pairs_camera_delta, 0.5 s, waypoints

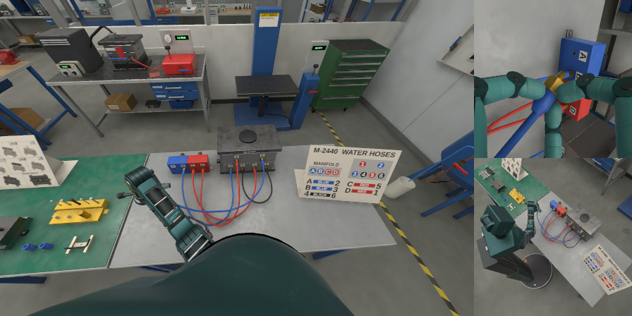R -362 127 724, -13 -1 99, 38 -93 3, 15, tips 0 -18 136, 11 7 134, -14 8 137. Base. Camera 819, 0 -63 -78

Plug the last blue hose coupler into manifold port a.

position x=-1 y=-114 z=+18 rotation rx=+10.4 ry=+18.7 rz=+18.9 grip=-15 thumb thumb_x=+0 thumb_y=+10 thumb_z=-7 index index_x=-3 index_y=-3 index_z=+0 middle middle_x=+11 middle_y=-11 middle_z=-12 | base forward=+0 left=+0 turn_left=+0.0
